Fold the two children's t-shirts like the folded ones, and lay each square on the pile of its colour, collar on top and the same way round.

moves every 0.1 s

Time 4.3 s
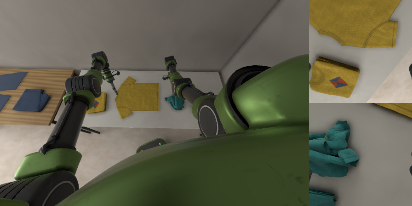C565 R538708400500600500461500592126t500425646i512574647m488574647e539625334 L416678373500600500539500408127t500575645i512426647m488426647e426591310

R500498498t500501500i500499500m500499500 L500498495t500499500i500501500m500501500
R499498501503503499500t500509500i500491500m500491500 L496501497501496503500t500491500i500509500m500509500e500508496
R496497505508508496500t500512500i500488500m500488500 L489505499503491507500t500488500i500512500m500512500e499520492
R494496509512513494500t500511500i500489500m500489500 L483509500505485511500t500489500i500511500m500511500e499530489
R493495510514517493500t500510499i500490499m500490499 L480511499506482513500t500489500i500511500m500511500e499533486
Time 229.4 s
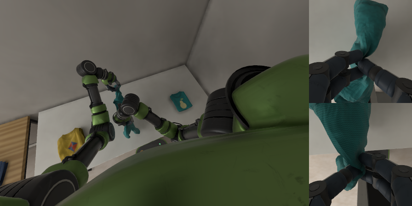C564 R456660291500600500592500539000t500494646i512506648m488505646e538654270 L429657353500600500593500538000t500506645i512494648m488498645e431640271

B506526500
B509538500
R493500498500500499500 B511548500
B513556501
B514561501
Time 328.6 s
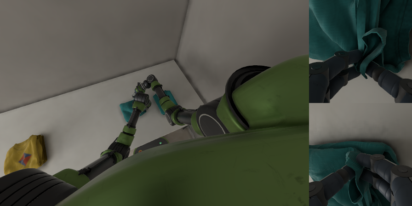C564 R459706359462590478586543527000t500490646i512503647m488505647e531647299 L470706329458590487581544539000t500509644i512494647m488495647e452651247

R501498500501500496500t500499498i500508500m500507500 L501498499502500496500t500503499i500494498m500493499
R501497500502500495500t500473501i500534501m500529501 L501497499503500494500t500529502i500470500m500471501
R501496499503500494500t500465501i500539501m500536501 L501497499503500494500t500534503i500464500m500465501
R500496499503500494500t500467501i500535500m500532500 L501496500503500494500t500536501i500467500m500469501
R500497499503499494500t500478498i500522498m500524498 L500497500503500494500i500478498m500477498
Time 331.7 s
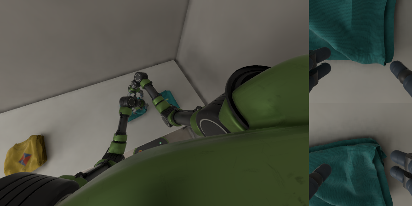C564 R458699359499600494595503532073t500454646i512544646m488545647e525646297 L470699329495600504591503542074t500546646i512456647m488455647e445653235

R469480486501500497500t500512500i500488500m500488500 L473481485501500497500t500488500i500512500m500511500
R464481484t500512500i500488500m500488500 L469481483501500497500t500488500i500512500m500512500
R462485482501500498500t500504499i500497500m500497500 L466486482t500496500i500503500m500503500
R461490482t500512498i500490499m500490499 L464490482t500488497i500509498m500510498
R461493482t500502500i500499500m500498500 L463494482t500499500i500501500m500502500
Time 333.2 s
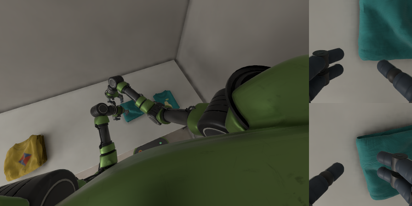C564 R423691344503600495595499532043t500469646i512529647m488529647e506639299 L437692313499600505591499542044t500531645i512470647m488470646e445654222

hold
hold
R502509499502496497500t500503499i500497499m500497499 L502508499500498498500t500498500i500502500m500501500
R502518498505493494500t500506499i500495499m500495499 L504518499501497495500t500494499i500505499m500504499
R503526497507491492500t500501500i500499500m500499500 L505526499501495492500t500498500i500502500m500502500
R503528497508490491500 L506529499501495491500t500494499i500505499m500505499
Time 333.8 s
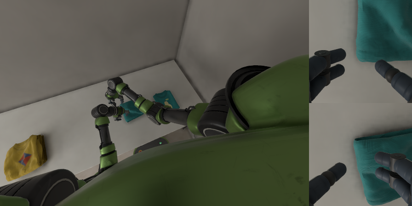C564 R423696344507600499593493537036t500473645i512526646m488526646e504638298 L438696313502600505589496545038t500527645i512473646m488472646e445654220

R503528498508490491500 L506528499501495491500t500502501i500499501m500500501
R503527498507491492500i500501500m500501500 L505527498501495492500i500499500
R503522499505494494500 L504523499
R502517499 L503518499501498497500m500499500
R501512499 L502513499i500499500
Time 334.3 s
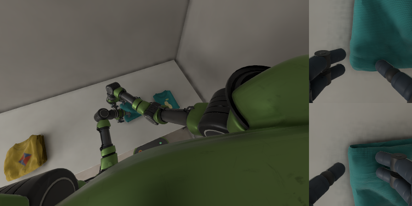C564 R425706344517598508587481546040t500471645i512528647m488528647e501636298 L440706313512599506586487549040t500529646i512473646m488472647e446654219

R501511499 L501511499
R501510499 L501511499
R501511499 L501510499
R501510499 L501510500
R501510499 L501510500
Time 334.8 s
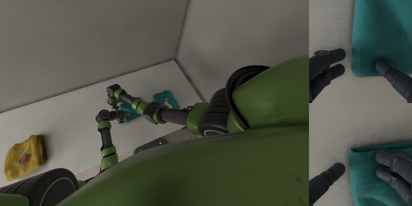C564 R424711344517598509587480546040t500471645i512528647m488528647e500635299 L440711313512599507586486550040t500529646i512472646m488472647e446654219

R501510499 L501511500
R501510500 L501510499
L501507499
hold
hold
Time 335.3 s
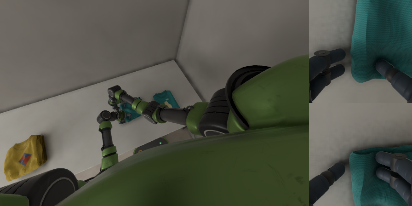C564 R424714344517598509587480546040t500471645i512528647m488528647e499635299 L440714313512599507586486550040t500529646i512472646m488472647e446654219

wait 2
Lt500500499
hold
R502500500t500505500i500495500m500495500 L502500500t500495500i500505500m500505500
R503500501 L503500501t500496500
R505499501i500495500m500495500 L504499502m500505500
R505499501t500505500i500495500m500495500 L505499502t500495500i500505500m500505500
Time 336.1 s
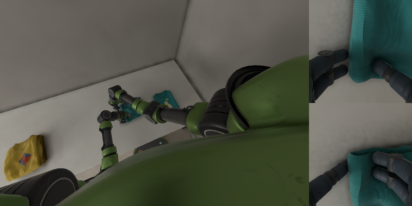C564 R425714344517598509587481546031t500476645i512524647m488524647e500635299 L441714314512599507586486550032t500525645i512477646m488477647e446654219

R505498501t500505500i500495500m500495500 L505499502i500505500m500505500
R505499501i500495500m500495500 L505499502t500496500m500505500
R505499502t500505500i500495500m500495500 L505499502t500496500i500505500m500505500
R505499502t500505500i500495500m500494500 L505499501t500496500i500505500m500505500
R505498502i500495500m500494500 L505499501t500496500i500505500m500505500
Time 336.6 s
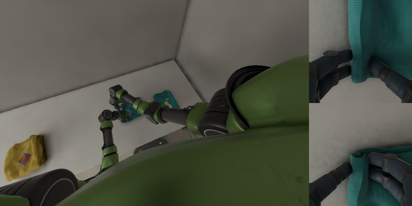C564 R427714345517598509587481546019t500482645i512518647m488518647e501636299 L442714314512599507586486550020t500520645i512482647m488483647e446654219

R505498501t500505500i500494500m500494500 L505499502t500496500i500505500m500505500
R505499501t500505500i500494500m500494500 Lt500496500i500505500m500505500
R505499502t500505500i500494500m500494500 L504499502t500496500i500506500m500506500
R504499502t500506499i500493499m500493499 L505499502t500495500i500506499m500506499
R504498502t500506499i500493499m500493499 L505499502t500495500i500507499m500507499
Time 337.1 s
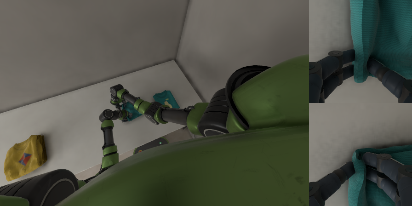C564 R428713346517598509587481546007t500487646i512511647m488511648e502637299 L444714315512599507586486550011t500516646i512488647m488488647e446654220

R504499501t500506499i500493499m500493499 Lt500494499i500507499m500507499
R504499501t500501499i500493499m500493499 L503500501t500499499
Rt500501499i500493499m500492499 Li500507499m500507499
Ri500492499m500491499 Li500508499m500508499
Ri500492499 Li500508499m500508499
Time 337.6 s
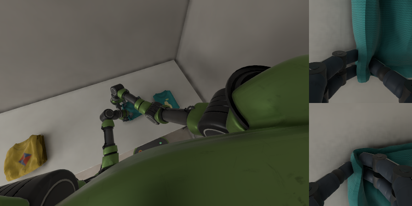C564 R429713346517598509587481546005t500484646i512506648m488507649e503637299 L444713316512599507586486550009t500518646i512492648m488492648e445654220

Rt500513495i500490495m500490495 Lt500498500i500508499m500508499
Rt500523489i500483491m500482490 Lt500492498i500507497m500507497
Rt500531484i500478487m500477486 Lt500481493i500514493m500514493
Lt500472486i500521488m500521488
Lt500471484i500523487m500522487
Lt500472485
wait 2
R501498499 L501498499
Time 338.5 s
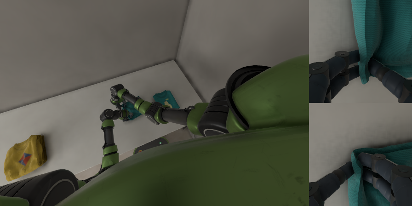C564 R429713346517598509587481546002t500486646i512505647m488506648e503637299 L444713316512599507586486550004t500516646i512494647m488496647e445654220

R501492499e500491501 L501492499e500492501
R501483499e499482501 L501483499e500483501
R500472500e500474501 L501473500e500475501
R500465500e500472500 L501466499e500472501
R501466499e500472500 L501466499e500472501
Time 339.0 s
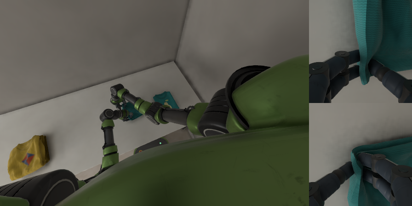C564 R429712346517598509587481546002t500486646i512505647m488506648e503637299 L445713316512599507586486550004t500516646i512494647m488496647e446654220

R501469499e500472500 L501468499e500472501
R501472499e500471501 L500471500e500472502
R501472500e499471501 L500472500e500472502
R501475500e499470502 L500476500e500472502
R501482499e498475502 L501483499e500477502
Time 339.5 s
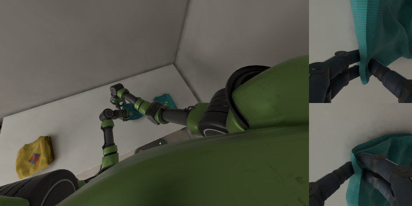C564 R429712346517598509587481546002t500486646i512505647m488506648e503637299 L444712316512599507586486550004t500516646i512494647m488496647e446654220

R501491499
hold
hold
hold
hold
R507488503498499504500 L507488503499500502500
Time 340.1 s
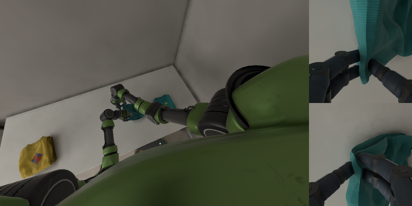C564 R429713346517598509587481546002t500486646i512505647m488506648e503637299 L445714316512599507586486550004t500516646i512494647m488496647e446654220

R514478506496499508500 L514478506498500504500
R520469510495500511500 L519469510497501506500
R523467511494500512500 L522466511496501507500
R525468512495501510500 L523467512496502507500
R526470513496502509500 L524469511496502507500
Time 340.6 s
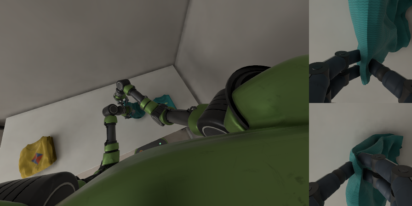C564 R434705349506600504588493547002t500486646i512505647m488505647e512642298 L450705319506600503587493549004t500516646i512494647m488496647e444654223

R527471513497503507500 L524471511497503507500
R528471513497504507500 L524471511497503507500
R528471513497504506500 L524471511497504506500
R529472513496504506500 L524471511497504506500
R529473514497505506500 L523473512497506506500
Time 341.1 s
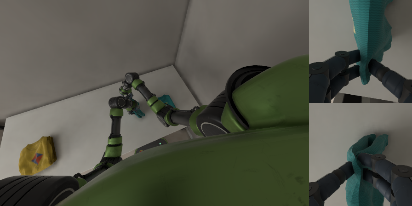C564 R445692355495600499590505542002t500486646i512505647m488505647e520645297 L459692323496600498589505545004t500516645i512494647m488496647e444654232

R531476514497506505500 L522475512498507505500
R531477515498508505500 L521477512498509505500
R532479515499509504500 L521478512499510504500
R532479516499510504500 L521479512499511504500
R532479516499510504500 L520480512499511504500
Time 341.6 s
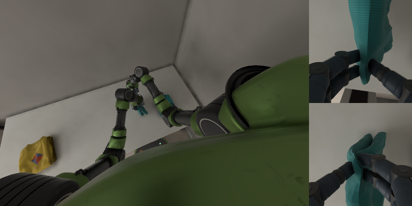C564 R457683361488599497594512533002t500486646i512505647m488505647e526647297 L467683328488599497593512534004t500516645i512494648m488496647e447652242

R532479516499510504500 L520480512499511504500
R533481515499511503500 L519480512499511503500
R532484515499511503500 L518483513499512503500
R531487515500512503500 L516486513499513503500
R531490515500513503500 L514490514500514503500
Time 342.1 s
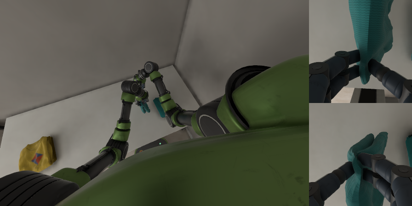C564 R468677367483598497596517520002t500486646i512505647m488505647e532648296 L474677333484599498596516521004t500515645i512494647m488496647e450649252

R530493514501515502500 L512493515500515503500
R530495514500515502500 L511495515500515502500
R529496514501515502500 L511496515500516502500
R530496514501515502500 L511496516501516502500
R530496514501515502500 L511497515501516502500
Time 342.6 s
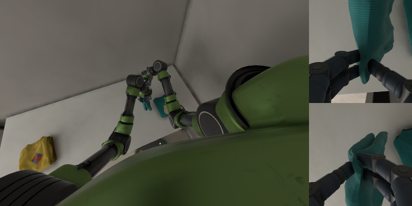C564 R481674374479598502598521499002t500486646i512505647m488505647e536649294 L479675340480598502598520499004t500515645i512494647m488496647e453646261

R530496514501515502500 L511496516501516502500
R529496514501515503500 L510496515500516503500
R529497513501515503500 L510497516501515503500
R528498511501515503500 L510497516501515503500
R527498510502515502500 L509498516502515502500
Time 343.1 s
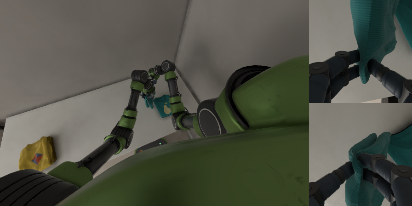C564 R492673379477597507595524481002t500486646i512505647m488505647e540651291 L483674346477597506595524481004t500515645i512494647m488496647e457642268

R526498509502515502500 L509498517502516502500
R526499508502515502500 L509499517502516502500
R526499508503515502500 L509499518502516503500
R526499508503514502500 L509499518502515503500
R525499508503514503500 L509499518502515503500
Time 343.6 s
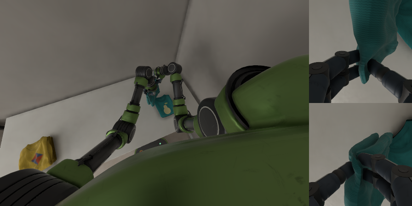C564 R502673383476596514589528463002t500486646i512505647m488505647e543652287 L487673354476596514588528462003t500515645i512494647m488496647e460638274

R525499507503514503500 L509499518503516503500
R525499507503515503500 L509499517503516503500
R525499507503515502500 L508499517503516503500
R524500507503515502500 L508499517502515502500
R522500505503514502500 L507500518503515502500
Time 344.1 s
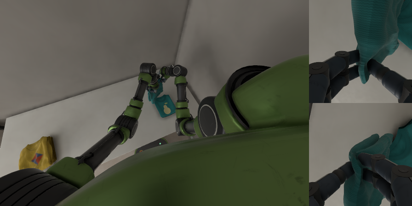C564 R512673387476594523579533448002t500486646i512505647m488505647e545653282 L490673362475594522577533445003t500515645i512495647m488496647e463633279

R520501503503514502500 L507500517503515502500
R519501501504514501500 L507501517504516502500
R519500500504515501500 L507501516504516502500
R518500500504515501500 L507501516504516501500
R518501500504515501500 L507501516504515501500
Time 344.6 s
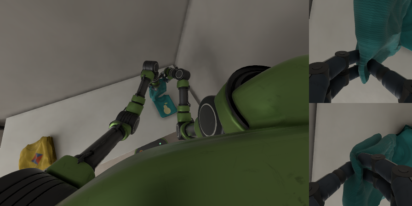C564 R522674389479592532565538434002t500486646i512505647m488505647e545653276 L494674370479592532561538431003t500515645i512495647m488496647e465629284

R517501500504515501500 L507501517503515501500
R517501500504514501500 L507501516503515502500
R512500500503510501500 L505500511502511501500
hold
hold
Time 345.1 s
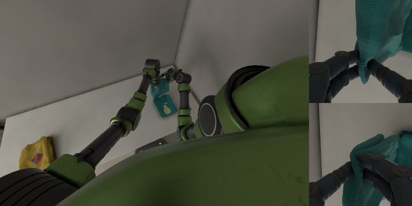C565 R527675389484591539553542426002t500486646i512505647m488505647e545654271 L496675376484591538548541423003t500515645i512495647m488496647e467625287

L499499499501501500500
hold
hold
hold
hold
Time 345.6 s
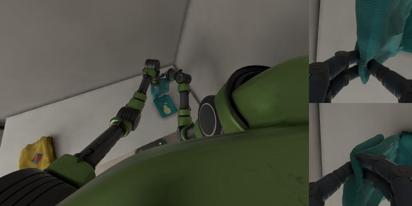C564 R528674390484590539553542426002t500486646i512505647m488505647e545654271 L496675376484591539548542423003t500515645i512495647m488496647e467625287

R499499498 L499499497
hold
hold
hold
hold
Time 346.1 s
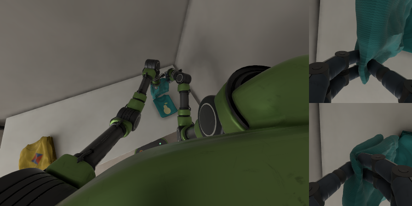C564 R527675389484590539553542426002t500486646i512505647m488505647e545654271 L496675376484591539548542423003t500515645i512495647m488496647e467626287

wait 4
R498502505503501502500 L497502505503500502500
R496505511507501503500 L496505512507499503500
R495508517510501504500 L494508518510499504500
R494510519511500505500 L494510520511499504500
R494513517511500505500 L494512517512500504500
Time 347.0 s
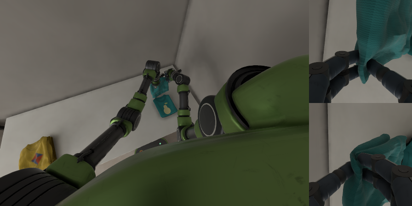C564 R526676393481587545551548429002t500486646i512505647m488505647e545654271 L495676380481587545547548426003t500515645i512495647m488496647e467625287

R495516515511500505500 L495516514512500504500
R496520511511500505500 L496520510512500504500
R497523507511500505500 L496523507511500505500
R497524504511500504500 L497524504511500504500
R499525501510501504500 L498524501510500504500
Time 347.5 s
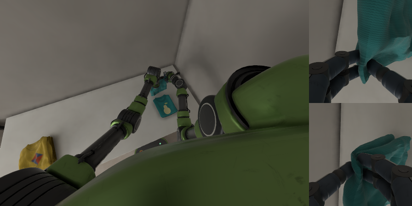C564 R524685399475577558548562438001t500486646i512504647m488505647e545654269 L493685386475577558544563436003t500515645i512494648m488496647e468628284

R502523495508501503500 L501523494508500503500
R505521488506501503500 L504520488506500503500
R507518483505500502500 L506518483
R507516480 L507516480503500501500
R508512478 L508513478t500474487
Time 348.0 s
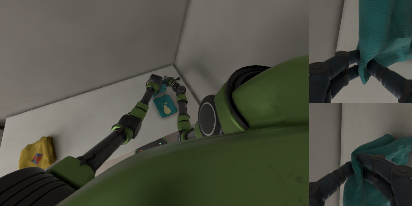C564 R526693396473571565545569443001t500486646i512504647m488505647e545654264 L494693383473572564542569441003t500514645i512494648m488495647e468633278

R508510476502500500500 L509511476
R509508475 L509508475
R510508475 L510507475
R510507475501500501500 L510507474
R510507476 L509507476
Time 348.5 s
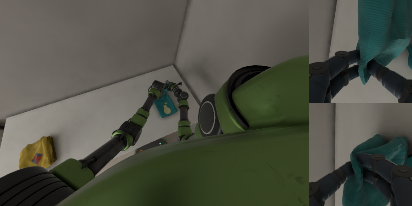C564 R530697387473570566545570444001t500486646i512504647m488505647e544653256 L498697374473571565542570442003t500514645i512494648m488495647e467638271

R507504482 L507505482
hold
hold
hold
hold
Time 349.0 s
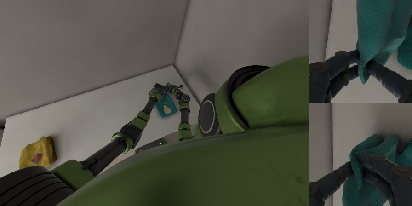C564 R532698383472569566544571445001t500486646i512504647m488505647e543653253 L500698370473571565542570442003t500514645i512494648m488495647e467640268

hold
R499499498 L499499498
hold
hold
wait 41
B498500500
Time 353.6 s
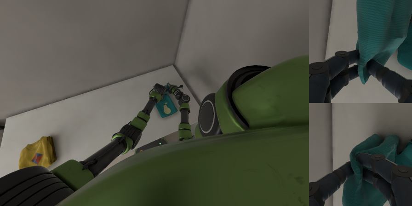C564 R531698383472569566544571445001t500486646i512504647m488505647e543653252 L500699369473571565542570441003t500514645i512494648m488495647e467640268

B489500500
B474500500
B461500500
B459500499
B468500499
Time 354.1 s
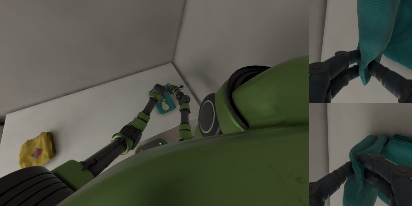C565 R532698382472569566544571445001t500486646i512504647m488505647e544653251 L501698368473571565542570441003t500514645i512494648m488495647e467640266

hold
hold
hold
hold
hold
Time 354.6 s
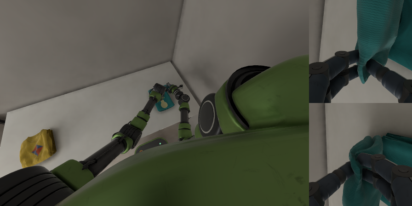C565 R532699382472570566544570444001t500486646i512504647m488505647e544653251 L500699369473571564542569441003t500514645i512494648m488495647e468639266

hold
hold
hold
hold
hold
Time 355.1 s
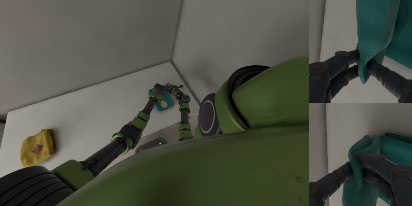C564 R531698384472569567544571445001t500486646i512504647m488505647e543653254 L500698370472571565542570442003t500514645i512494648m488495647e467640269

hold
hold
hold
R500498497
hold
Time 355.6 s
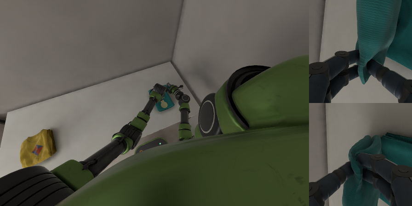C564 R532698383472569566544571445001t500486646i512504647m488505647e543653252 L500698369473571565542570441003t500514645i512494648m488495647e467640267

hold
hold
R500500499 L499500499
R501503494 L501503494
R503507489 L503507489
